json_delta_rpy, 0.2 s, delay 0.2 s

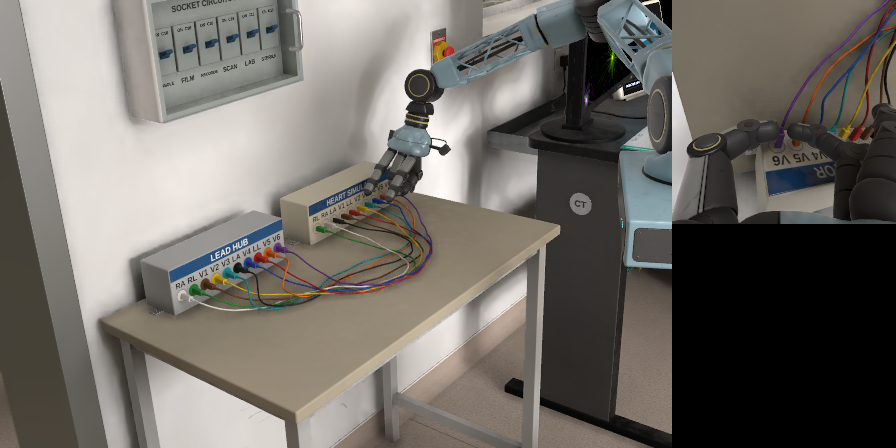R 678 -468 43, 21 23 -95, 27 92 28, 8, tips 0 -17 158, 30 116 164, 0 14 159, -30 116 164. Base. Camera 260 1490 799, 27 -88 -38, -96 -27 -6

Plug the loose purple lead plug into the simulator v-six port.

{"arm": {"position": {"x": -14.8, "y": 7.2, "z": 22.6}, "rotation": {"roll": -0.3, "pitch": 0.1, "yaw": 0.0}, "grip": 0.10}}
